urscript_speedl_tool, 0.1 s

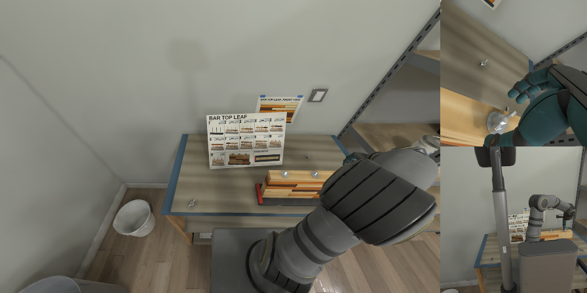R 495 478 324, 0 100 0, 41 0 91, 54, tips 14 6 104, 18 71 105, 4 73 105. Base. Head 0 47. Camera 713, 0 73 68, 100 0 0

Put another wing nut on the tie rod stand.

speedl(in_tool([0.000, 0.000, 0.000, 0.00, 0.00, 0.00]), a=5)
rq_move(93)
set_thumb([0.000, 0.000, 0.000])
set_index([0.000, 0.000, 0.000])
set_middle([0.000, 0.000, 0.000])
set_base([0.000, 0.000, 0.00])
set_head([0.00, 0.00])
